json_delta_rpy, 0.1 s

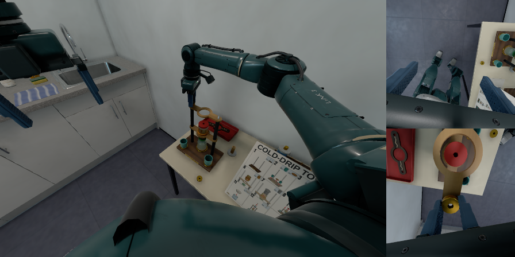R 605 -185 320, 0 0 -100, -80 61 0, 27. L 389 153 514, 0 0 -100, 33 -94 0, 110. Base. Head -18 45. Camera 107 -25 666, 67 -22 -71, -32 -95 0

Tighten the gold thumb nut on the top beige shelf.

{"right": {"rotation": {"roll": 0.1, "pitch": -0.2, "yaw": 0.9}, "grip": 0.00}}
